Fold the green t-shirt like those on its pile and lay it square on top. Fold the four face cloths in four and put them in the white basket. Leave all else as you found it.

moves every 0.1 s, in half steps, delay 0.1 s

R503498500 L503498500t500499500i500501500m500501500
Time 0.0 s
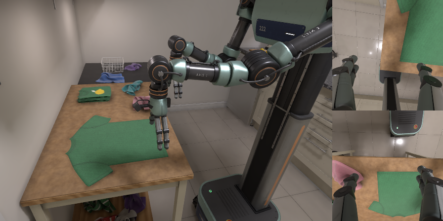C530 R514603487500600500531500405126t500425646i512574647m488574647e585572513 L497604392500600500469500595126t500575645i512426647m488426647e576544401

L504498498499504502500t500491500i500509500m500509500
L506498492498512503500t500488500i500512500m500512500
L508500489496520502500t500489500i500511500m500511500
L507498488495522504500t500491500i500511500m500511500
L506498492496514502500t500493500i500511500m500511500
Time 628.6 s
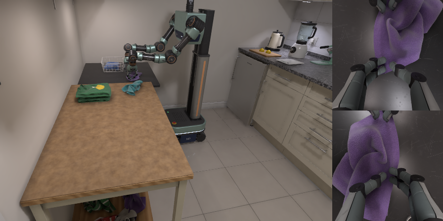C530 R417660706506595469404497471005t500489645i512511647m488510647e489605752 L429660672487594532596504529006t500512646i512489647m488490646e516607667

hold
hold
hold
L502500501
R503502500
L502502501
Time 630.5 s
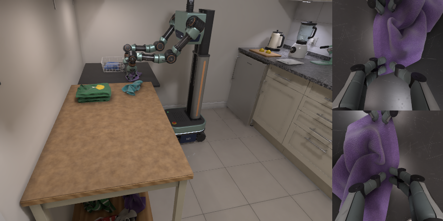C530 R416661704506595469404497471005t500488645i512511647m488509646e486603751 L428661671487594532596504529006t500512646i512489647m488491646e514606666

R481498479m500504501 L487504478m500496502
R483498480t500501500 L485504479m500495502
R483498480 L485504479m500494502
R483498480 L487504478m500493503
R483498480 L488504479m500492503
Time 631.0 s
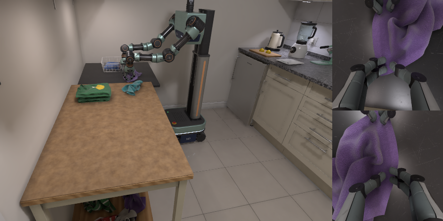C530 R410661698506595469404497471006t500488646i512511647m488511646e479595748 L423662666487594532596504529005t500512646i512489647m488492645e510602661

R483496480 L488506479m500491504
R483496480 L488506479
R486498485 L490506483m500490504
R491498491m500501501 L493506485t500499500
R496498495 Lm500489504
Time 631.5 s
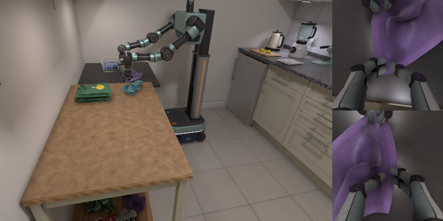C530 R405661693506595469404497471007t500488646i512511647m488512647e470582745 L420662661487594532596504529005t500512646i512489647m488492645e505598657

hold
Rm500500501 Lm500489505
Lm500488505
R503498502t500496500i500503500m500503501 L501504498t500504500i500496500m500484504
R503492502t500488500i500512500m500513500e510520503 L501500498t500513500i500488500m500474503
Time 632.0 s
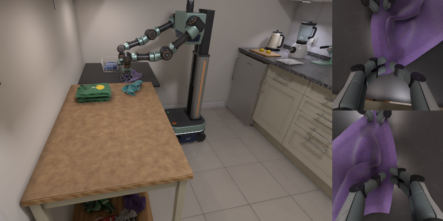C530 R404661692506595469404496471006t500488646i512511647m488512648e467576744 L419662660487594531596504529005t500512646i512489647m488490646e505597656

R502482504503502500500m500516499e520538503 L501496498498498499500t500512500m500473502
R502474507504504501500m500511499e522536501 L503486500497496498500m500476501
R502466511506506502500m500503499 L504476501494494495500m500485499
R501468518512508501500 L503470500489492495500m500499499
R501474526514510501500m500498500 L500472500486490492500m500511499
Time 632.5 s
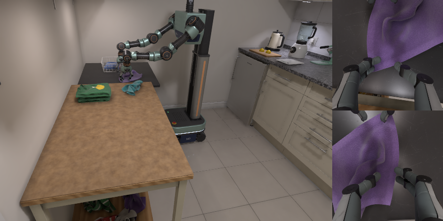C530 R404656694504596473403497475030t500476646i512523647m488525647e472584744 L419658660488595527595502532037t500524646i512478647m488462648e505597658

R498480530516512502500 L497476498484490491500m500514499
R498488533516512502500 L495480496484490491500m500512499
R500492534514510501500 L495486496486492492500
R501494536514508501500 L494488498488492493500
R500494537512508501500 L494490498488492493500
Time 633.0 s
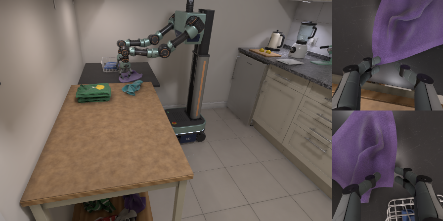C530 R402652703501599487401499485030t500476646i512523647m488523647e474587744 L418654658494599513592500540030t500524646i512477647m488476647e501593661

R500496534510508503500 L495492496488494496500
R500498527509506501500 L497496498492494497500
R500496520507504500500 L498496499494496498500
R502496511
L502498501
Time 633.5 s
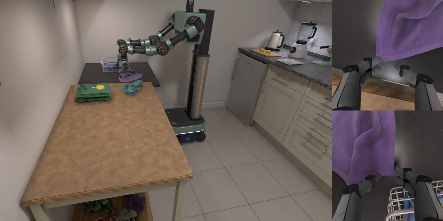C530 R402652710500600495400499490030t500476646i512523647m488523647e475589746 L416653658497600505589500545030t500524646i512477647m488477647e497588663

R504498501 L502498501
hold
B501500500
B507500500
B517499500
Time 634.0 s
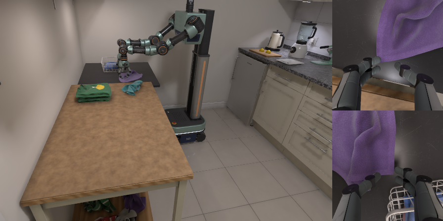C530 R402652710500600495401499490030t500476646i512523647m488523647e475589746 L416653658497600505589501545030t500524646i512477647m488477647e497588663

B522499500
B517499500
hold
hold
hold
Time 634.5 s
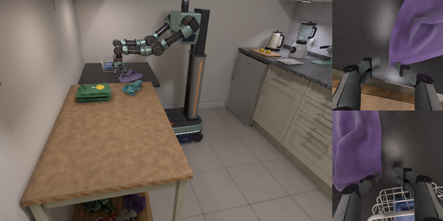C530 R393653708501600495401500490030t500476646i512523647m488523647e467589744 L407654656498600505589500545030t500524646i512477647m488477647e489588661

hold
hold
hold
hold
hold
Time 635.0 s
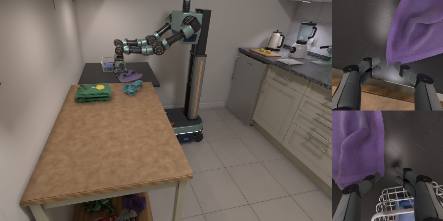C530 R394652708500600495401500490030t500476646i512523647m488523647e468589744 L408653656497600505589500545030t500524646i512477647m488477647e490588661

hold
hold
R508500503 L504500501500498500500
R515504503500502500500 L506502502500496500500
R522508504500504500500 L510504503500494500500
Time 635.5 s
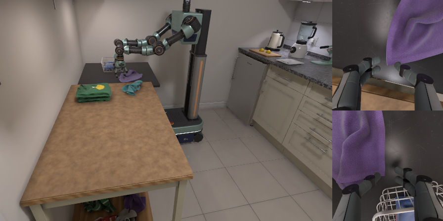C530 R395652709500600495400499490030t500476646i512523647m488523647e468590744 L409653656497600505589500546030t500524646i512477647m488477647e490588661

R525510506499504502500 L512508504499492502500
R525516506500504503500 L512514504499490502500
R522522504502504501500 L509518504499490502500
R513526502500504500500 L506522502500492500500
R506526502 L504526501500494500500
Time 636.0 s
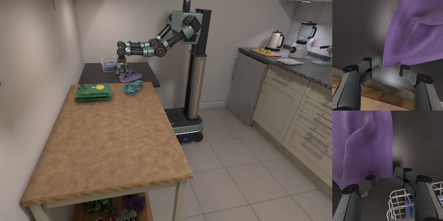C530 R401657710499600495400498494030t500476646i512523647m488523647e475597744 L411657657496600504585501553030t500524646i512477647m488477647e492592663

R503522502 L501520498
R502514501 L503514500
R502506501
hold
hold
